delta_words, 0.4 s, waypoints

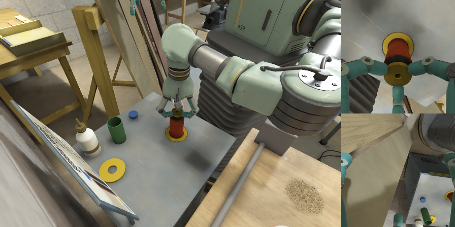R -107 217 863, 0 100 0, 48 0 -88, 142, tips 0 -82 147, 71 41 147, -71 41 147. L 27 421 424, 1 100 0, -88 1 -48, 34, tips 0 25 132, 22 -13 132, -22 -12 132. Base. Camera 523, 1 71 71, 100 -1 0

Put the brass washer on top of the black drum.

R tipaway 0 L right 1 down 11 close 15t500480486i473513480m525516479 B500500500
